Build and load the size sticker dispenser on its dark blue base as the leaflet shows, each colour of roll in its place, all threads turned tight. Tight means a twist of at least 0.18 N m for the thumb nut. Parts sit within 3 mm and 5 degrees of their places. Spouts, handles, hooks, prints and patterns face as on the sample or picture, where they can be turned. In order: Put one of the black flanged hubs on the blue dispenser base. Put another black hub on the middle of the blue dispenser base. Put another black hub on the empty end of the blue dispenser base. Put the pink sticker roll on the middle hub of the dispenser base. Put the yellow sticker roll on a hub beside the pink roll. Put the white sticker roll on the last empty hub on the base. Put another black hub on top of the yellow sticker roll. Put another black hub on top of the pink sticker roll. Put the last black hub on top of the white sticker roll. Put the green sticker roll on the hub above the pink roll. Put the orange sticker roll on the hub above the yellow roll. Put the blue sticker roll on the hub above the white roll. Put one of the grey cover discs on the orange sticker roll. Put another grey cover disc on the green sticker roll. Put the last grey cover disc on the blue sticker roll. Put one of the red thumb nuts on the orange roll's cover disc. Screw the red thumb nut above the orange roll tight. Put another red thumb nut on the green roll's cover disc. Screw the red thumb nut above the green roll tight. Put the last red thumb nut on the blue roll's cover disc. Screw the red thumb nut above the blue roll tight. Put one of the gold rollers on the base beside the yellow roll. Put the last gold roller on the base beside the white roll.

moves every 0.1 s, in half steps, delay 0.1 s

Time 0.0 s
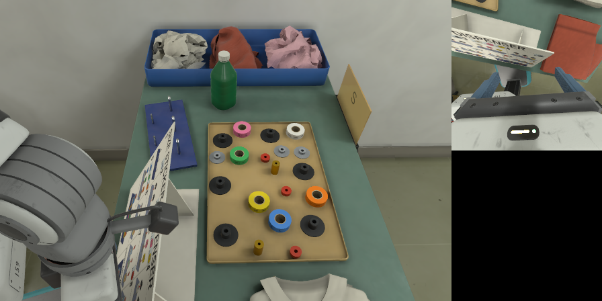C548 R462612289501600500532500405110e387503309

hold
B504500500
B513500500
B525500500
B535500500
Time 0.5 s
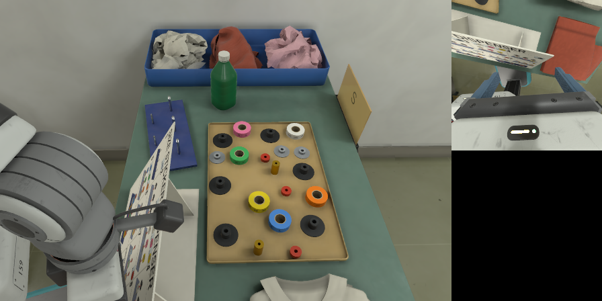C548 R465611290501600500532500405110e389503309

B541500500
B540500499
B535500499
B525500499
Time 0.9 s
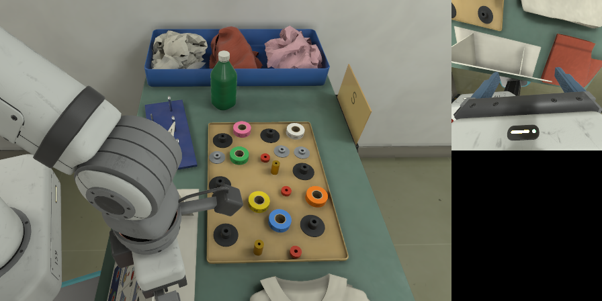C548 R479612294501600500532500405110e403503314

hold
hold
hold
hold
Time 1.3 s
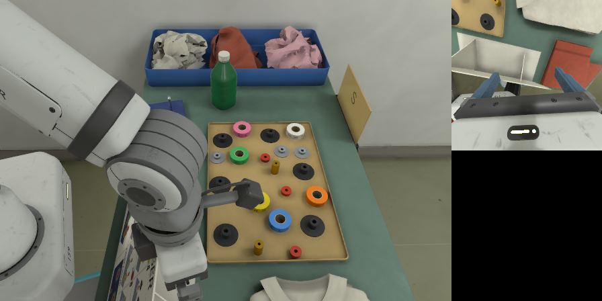C548 R484612296501600500532500405110e409503316

hold
hold
hold
hold
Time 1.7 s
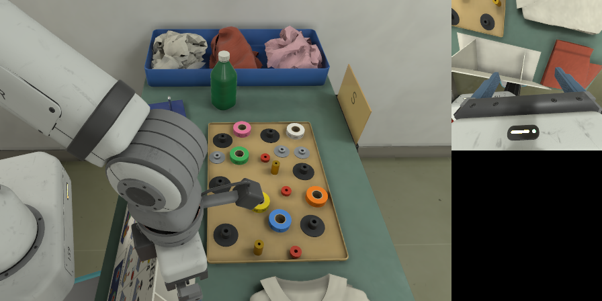C548 R484612296501600500532500405110e409503316

R509506505500498500500 B500500500
R519516511500494500500
R539532520500488500500
R555548529500482500500
R565560540500476500500
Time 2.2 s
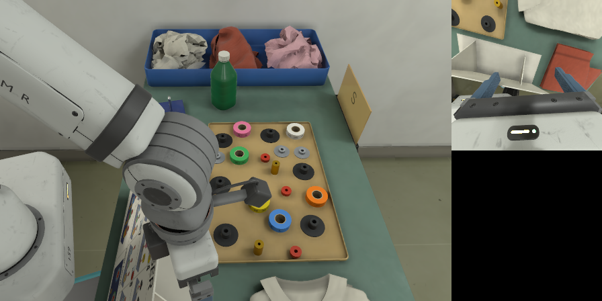C548 R488615298501600500536500407110e413503316

R569568549500470500489
R564574558500468500500
R556576563501466498460
R543578569501466498463
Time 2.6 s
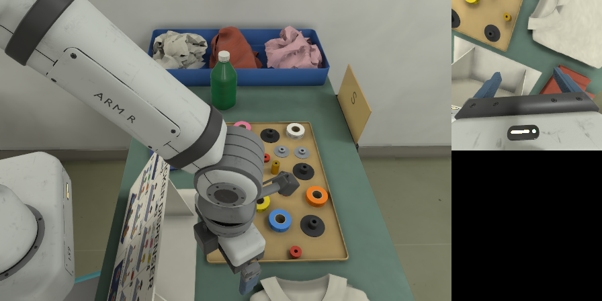C548 R500626306500600500551500414104e431509316

R530578573501466498460
R512578579500466500460
R494574582501466498500
R477572584501468498500
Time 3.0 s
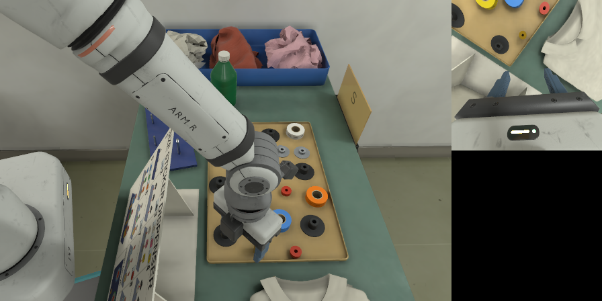C548 R508644322500600500572500430063e446516321

R467568580501470498500
R467568569500474500500
R473566554500478500500
R484552532502486501500
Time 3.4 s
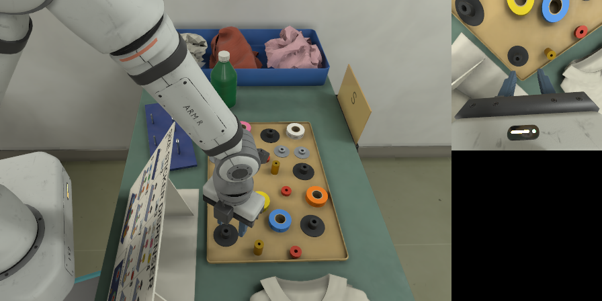C548 R503658338501600500585499447041e453522330

R492536514
R496518502
hold
hold
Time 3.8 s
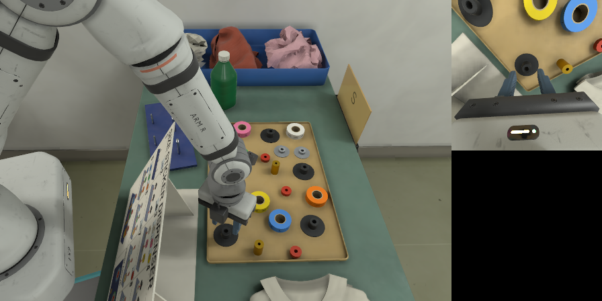C548 R500667342500600500588500452041e458526334

hold
hold
R502506501
R502514501
R502522501
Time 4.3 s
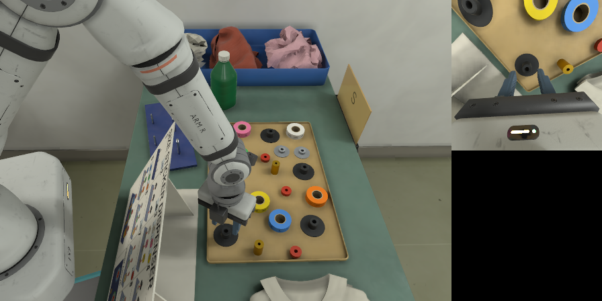C548 R500667343500600500588500452041e458526334

R500526500
R500530500
R500530500499500497489
R500526500
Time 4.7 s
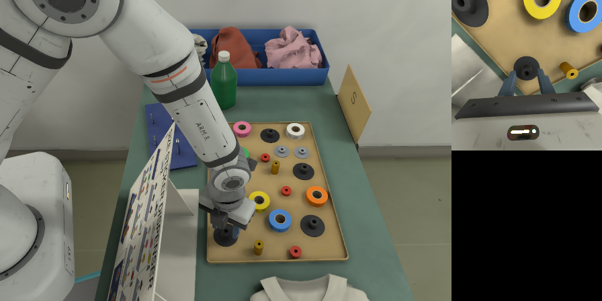C548 R501672343500600500588500452041e462530334

R500518500
R500510500
hold
hold
